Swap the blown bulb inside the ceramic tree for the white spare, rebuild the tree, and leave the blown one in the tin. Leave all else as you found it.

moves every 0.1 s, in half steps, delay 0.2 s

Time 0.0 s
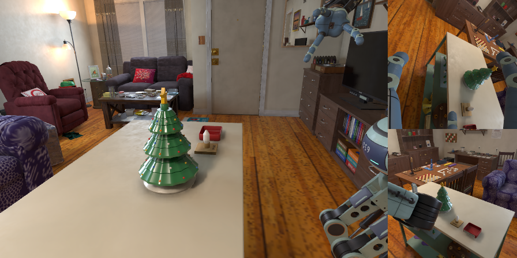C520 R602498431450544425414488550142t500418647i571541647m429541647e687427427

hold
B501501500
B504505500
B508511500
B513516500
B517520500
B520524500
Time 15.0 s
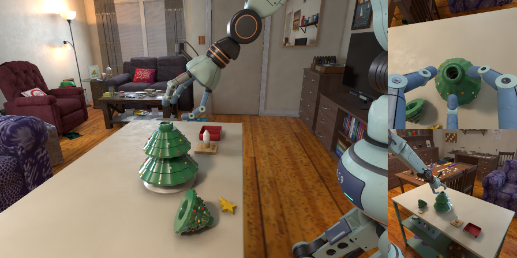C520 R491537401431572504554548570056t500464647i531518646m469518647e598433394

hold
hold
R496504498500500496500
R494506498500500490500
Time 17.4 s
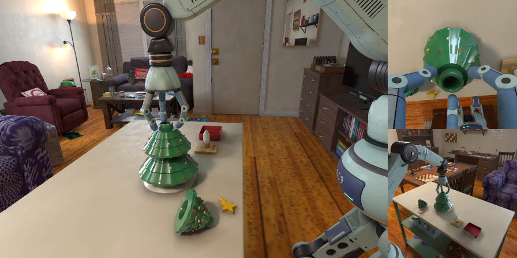C520 R484549400500600500573501568056t500464647i531518646m469518647e565455396

R502506498t500506500m505497500
Rt500506500i496498500m505497500
Rt500506500i496498500m505497500
Rt500506500i496498501m501500500
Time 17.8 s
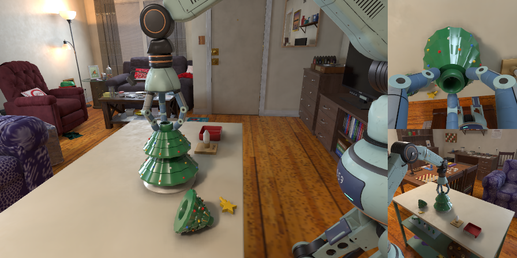C520 R484550400500600500573501568046t500470647i527516646m473516647e565455396

Rt500501499i496497500m500500499
Rt500500499i496497500
Rt500505498i496497498m506496498
Rt500512496i490494495m513492495
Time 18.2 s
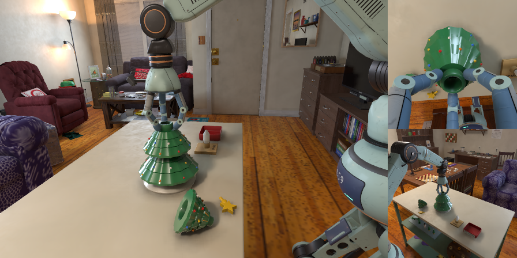C520 R484550400500600500573501568039t500474647i523514647m474515647e565455396

Rt500513496i490494495m513492495
Rt500512496i488492495m513492495
Rt500513495i487491494m514491494
R500496500m514490494
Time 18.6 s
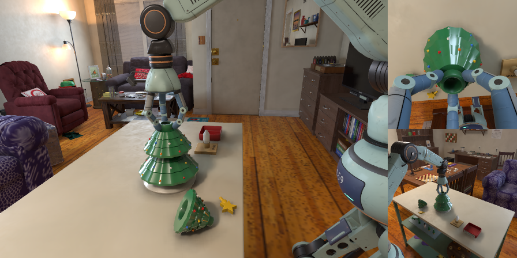C520 R484550400500600500573501568034t500476646i521513646m478514646e565455396

R500490500
R500472500t500514495i485490493m515489493
R498458502t500515494i484490492m516488492
R494448516t500516493i482489491m518487491
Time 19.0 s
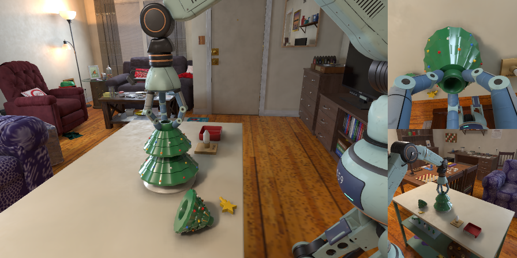C520 R484548400500600500573500568034t500476646i521513646m478514646e565455396

R491446534t500517492i481489490m518487490
R486464560
R480488581
R477516589
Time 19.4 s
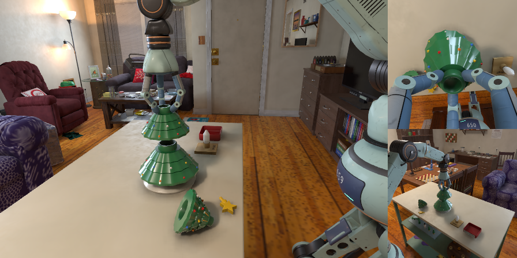C520 R483538405499600500573501568033t500477646i521513646m478514646e567453397

R477536587
R478552579
R482562571502500500500
R484570565
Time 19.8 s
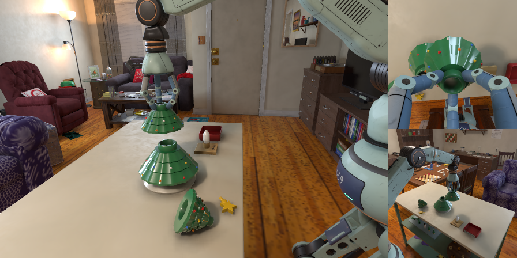C520 R477544426500600499573501568033t500477646i521513646m478514646e560463407

R486574560t500516493i482488491m518486490
R488578554
R489578546
R493572532
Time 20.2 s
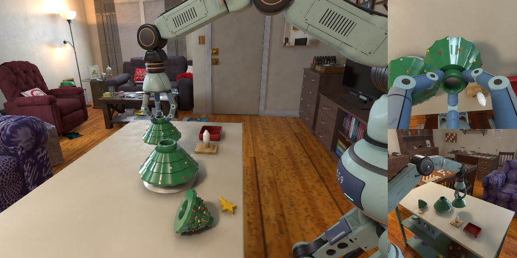C520 R474561439500600500573500568033t500477646i521513646m478513646e553475414

R495562518
R498542506
R500526500
hold
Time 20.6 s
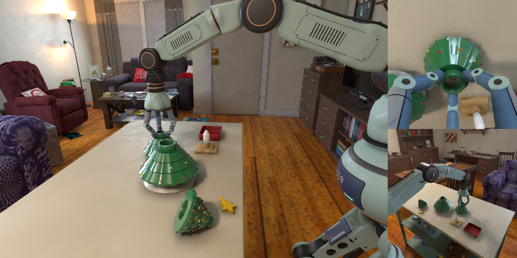C520 R472574444500600500573500568033t500477646i521513646m478513646e550482417

R500502500
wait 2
Rt500508497i491494496m510492496
R500500500t500500499i499500500m501500500
R500498500t500498500i502501500m498501500
R500494500t500496500i503502500m496502500
R500478500t500489500i509505500m491505500
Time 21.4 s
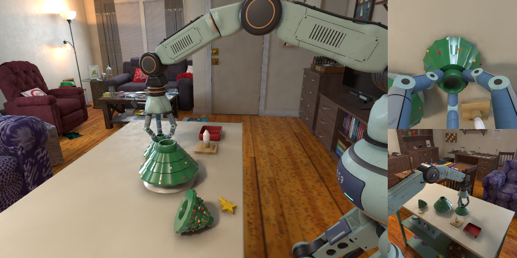C520 R472576444500600500573500568036t500475646i522513646m477514646e550484417

R502458496500500502500t500482500i515508500m485508500
R507448482502500508500t500486500i512507500m489506500
R513450466506500514500t500493500i507504500m494503500
R518458447509498522500
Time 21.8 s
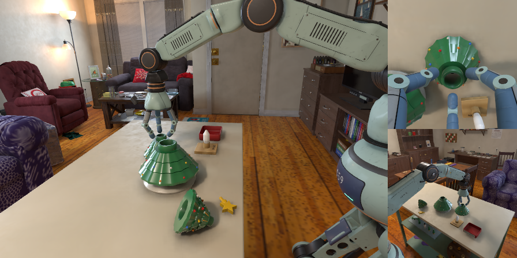C520 R472571444499600500573500568055t500464647i530518647m469519647e551481417

R524468433509498530500
R528472429507498534500
R530476429505498532500
R528476429503498532500
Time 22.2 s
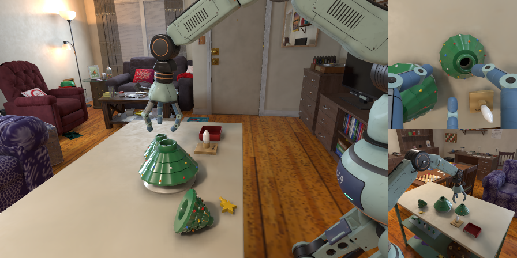C520 R476561432479598507572510569069t500457647i537521646m463522647e565457407

R528476431501498532500
R528478433499496532500
R526478433497496532500
R524478433495496532500
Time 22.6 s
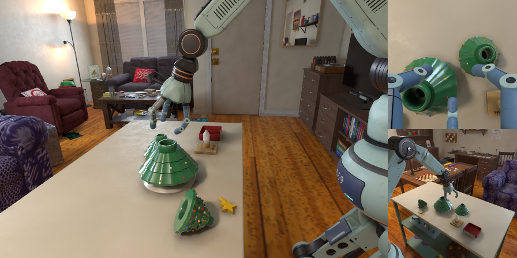C520 R482556417456589508566526570069t500457647i537522646m463522647e577444399

R522480437495498530500
R517484451497498524500
R511488464497496520500
R505494480
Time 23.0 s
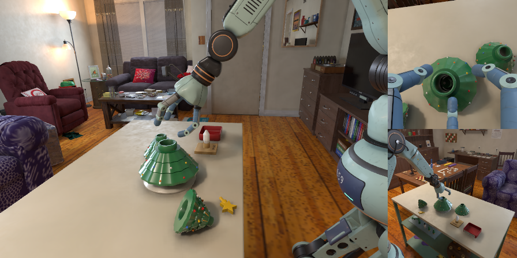C520 R487551403437577505557542571069t500457647i537522646m463521647e586438395

hold
R500500498500500500500
hold
hold
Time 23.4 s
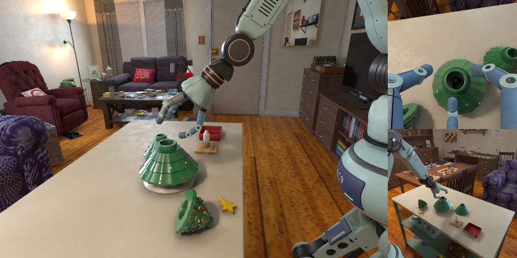C520 R488550400431573504553546571069t500457647i537522646m463521647e587438395

R496504500498500494500
R494508502498500484500
R490514502499500470500
R488516502499500458500
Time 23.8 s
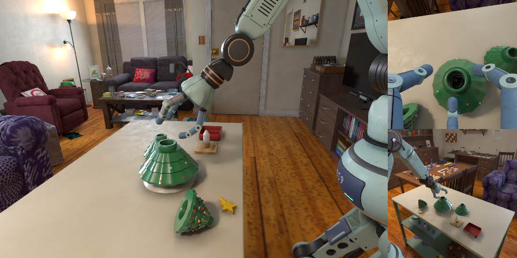C520 R487550400433574503554546571069t500457647i537522646m463521647e586438395

R486518500497500452500
R486518502496500448500
R486518502496500448500
R488518502496500448500
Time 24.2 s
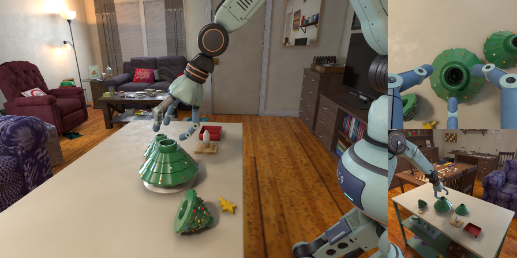C520 R486554400456590502565530570069t500457647i537522646m463522647e580442395

R492518502499500456500
R494520502501500468500
R496528500501500482500
R498534500500500492500
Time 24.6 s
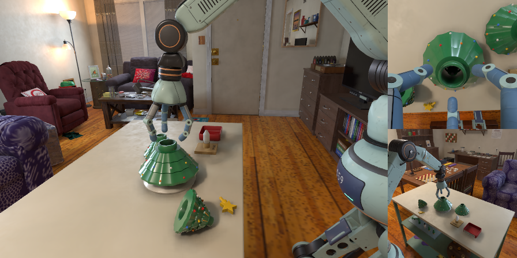C520 R484558400491600500571507570069t500457647i537522646m463522647e566454396

R500524500
hold
hold
hold
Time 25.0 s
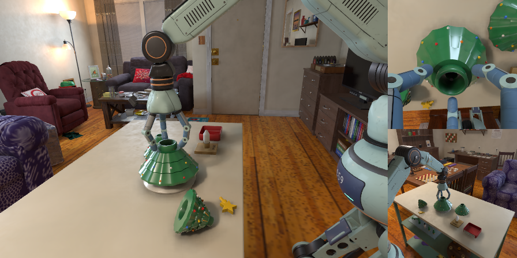C520 R484564400500600500571500570069t500457647i537522646m463522647e560460396

R502502498t500505500i496497500m504497500
R502504498
R502504498t500505500i496497500m504497500
Rt500505500i496498500m504498500
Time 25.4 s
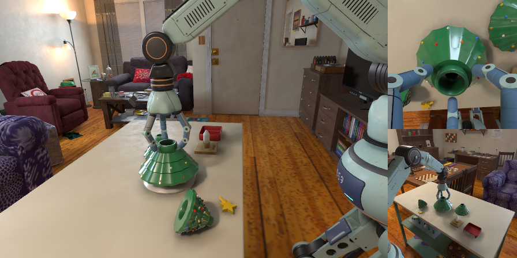C520 R484564400500600500571500570068t500458647i536521647m464521647e560460396

Rt500505500i496498500m505498500
Rt500505500i499500500m505498500
Rt500505500i500501500m501500500
Rt500503499i496498499m505497499
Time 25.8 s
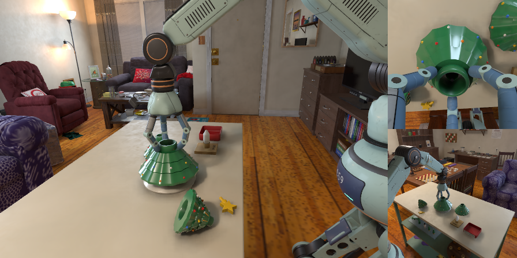C520 R484564400500600500571500570057t500465647i532518647m468518647e560460396

Rt500506498i491495498m509494497
Rt500508497i490494497m511493496
Ri491494497m512493496
Rt500509497i490493497m510495497
R500496502t500510497m511494497
